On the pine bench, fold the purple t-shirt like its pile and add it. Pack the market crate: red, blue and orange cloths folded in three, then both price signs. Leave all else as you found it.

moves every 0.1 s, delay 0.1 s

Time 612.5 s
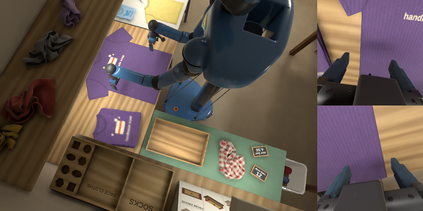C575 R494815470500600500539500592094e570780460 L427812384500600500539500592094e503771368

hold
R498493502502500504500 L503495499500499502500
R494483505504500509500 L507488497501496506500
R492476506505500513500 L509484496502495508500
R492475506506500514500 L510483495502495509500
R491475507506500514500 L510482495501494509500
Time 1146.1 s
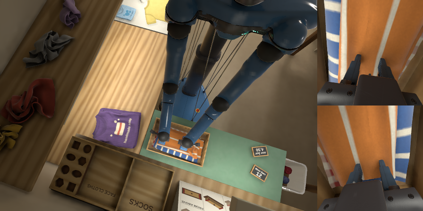C575 R512841280500600499471499404042e522752354 L549841270500600500529500596042e595744324

R500501501495500502500 L500500500494499502500
R500501500495500501500 L500500500495500502500
R500501500497500501500 L500501500497500501500
L500502500
R500503500 L500503500
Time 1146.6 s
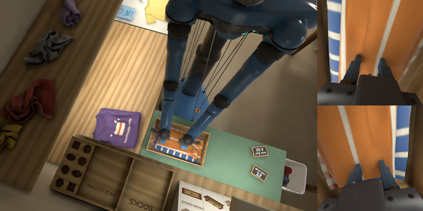C575 R512841280497600492471492405042e523754359 L550841270497600492529509595043e598748329

R500502500499500500504 L500503500500500500504
R500502500 L500501500
L500499500
L500501500
R500502501500500499505 L500502500500500500504
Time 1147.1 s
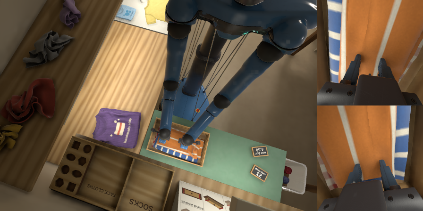C575 R512841280497600491471491405046e523754359 L549841270497600492528509595046e598748329

L500502500
R500503501500500500504 L500502501500500500504
R500502501
R500502500500500500505 L501502501500500499504
hold
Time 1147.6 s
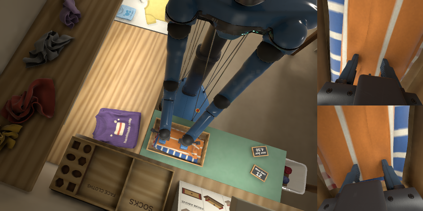C575 R512841280497600492471491405058e523754359 L549841270497600492528509595057e598748329

R499502499500500500504 L500502501500500500505
hold
R499502499500500500505 L501503500500500500505
hold
R499502499500500500505 L501502501500500500504
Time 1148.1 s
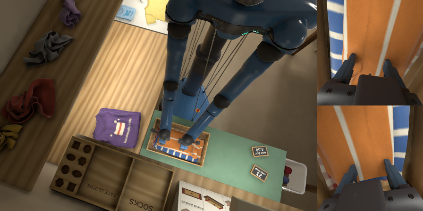C575 R512841279497600492471491405065e523754358 L549841270497600491528509595066e598748329

hold
R499501499
hold
R499502499 L501503501
hold
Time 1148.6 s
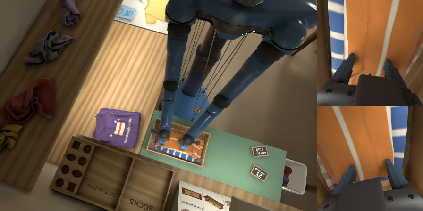C575 R511841279497600492472491405070e523753358 L549841270497600491528509595070e598748329

hold
hold
hold
R499490500 L501490501500501499500
R499479500500500499500 L501479501500501499493
R499474501499500499500 L500478500499500501500
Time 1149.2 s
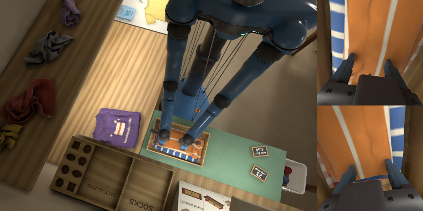C575 R511836279498600492471491405070e523754360 L549837270498600492529509595070e600750331

R499473503498500500500 L501483501499500502483
R498472505498500501500 L504487501498500503500
R497474507498500501500 L507490501498500504473
R497475509498500501500 L509493501498500505500
R496475510498500501500 L509494500498500505491
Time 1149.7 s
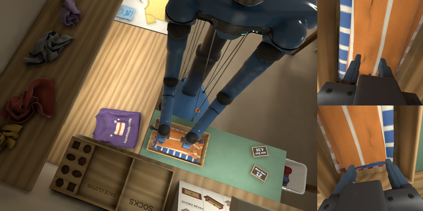C575 R510821282497599487472487405070e524758368 L552830270491599488528514595043e607755337

R495476510497501500500 L508496501498500504500
R495478511497501499500 L508498501498499504492
R495479512497500498500 L508500501498499504500
R495479513496500497500 L508500502498500504493
R495480515496500497500 L508500502498500504500
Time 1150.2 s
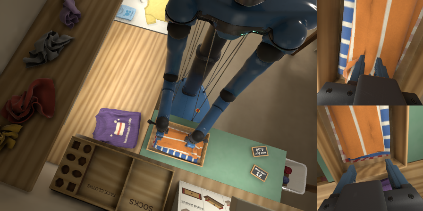C575 R507809288499598481470481406070e524760377 L557829271484597485526519595019e613758343

R494481516496500497500 L508500501498500504492
R493482517496500497500 L509502501499499504500
R492482518496500497500 L509503501499499504495
R491483520496500497500 L509504501499500504500
R492485519497501497500 L508504502499500504500
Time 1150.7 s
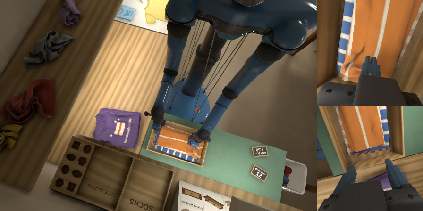C575 R503799298505596473469475408070e525762387 L561830272476596482524523594002e619760348

R495491512 L505502501
R498497504499500500500 L501501500499500501500
L500501500
hold
hold
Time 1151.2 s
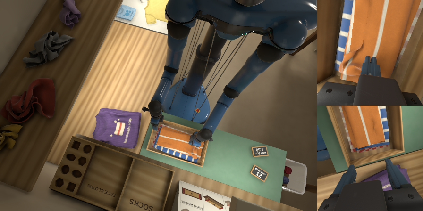C575 R502796301506596471468474409070e525762390 L563831272474595481523525594002e620760349

hold
hold
L500500501
hold
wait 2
L500505498502500496500
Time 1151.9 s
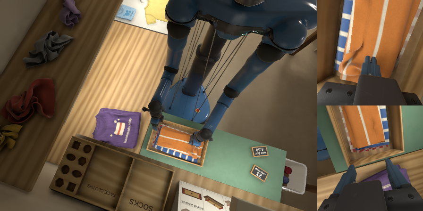C575 R502796301506596471468474409070e525762390 L563831272474595481523525594002e620761349

L501510497504500492500
L500511495505501490500
L500510495505501490500
L499509494504501491500
L499509494503500492500
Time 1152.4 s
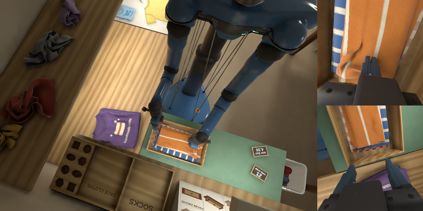C575 R502796301506596471468474409070e525762390 L563836270488599489527514595002e612756339

L498507493502500494500
L497505492502500495500
L497502490501500497500
L496500489
L495500489
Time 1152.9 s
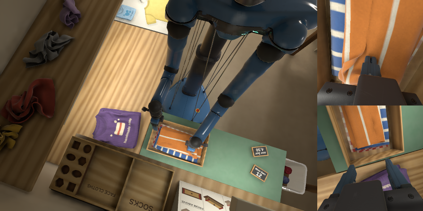C575 R502796301506596471468474409070e525762390 L561840265498600492529508595002e605751330

L495499489
L495498489499500500500
L494498489
L494497490498500501500
L493496490
